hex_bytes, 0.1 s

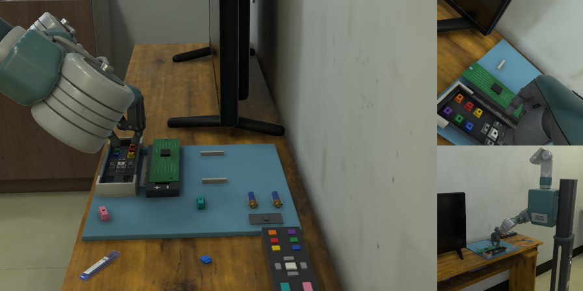R -172 443 1075, 6 100 1, 99 -6 13, 9, tips 15 30 124, 15 64 125, 6 43 73, -10 41 65, -21 40 59. Base. Camera 516, 0 39 92, 100 1 0

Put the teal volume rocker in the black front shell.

74D8627FE80181C689E748008008008008008008008008008008008007FE7F2802800800800
